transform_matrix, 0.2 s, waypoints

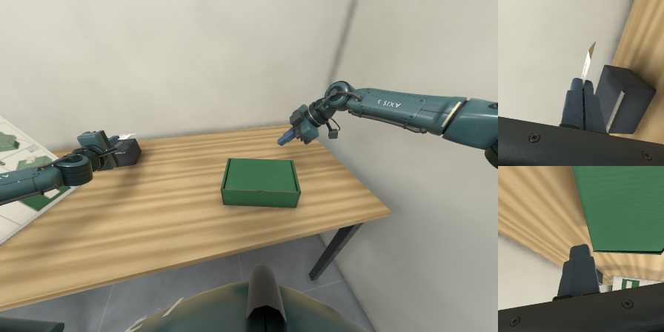R 605 -72 174, 20 60 -78, -97 -1 -26, 0. L 581 505 170, 95 27 -17, -16 -5 -99, 0. Base. Head 4 40. Camera 114 6 473, 76 5 -65, 7 -100 0
right matrix: 0.165 -0.965 0.203 0.605 -0.803 -0.013 0.595 -0.072 -0.572 -0.261 -0.778 0.174; gripper: 0.000
left matrix: 0.276 -0.161 0.948 0.581 -0.961 -0.046 0.272 0.505 0.000 -0.986 -0.168 0.170; gripper: 0.000
base: 0.000 0.000 0.000
head: 0.069 0.702

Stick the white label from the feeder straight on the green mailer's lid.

right matrix: 0.166 -0.965 0.203 0.605 -0.805 -0.014 0.594 -0.072 -0.570 -0.262 -0.779 0.173
left matrix: 0.242 -0.163 0.957 0.572 -0.970 -0.041 0.239 0.445 0.000 -0.986 -0.168 0.169
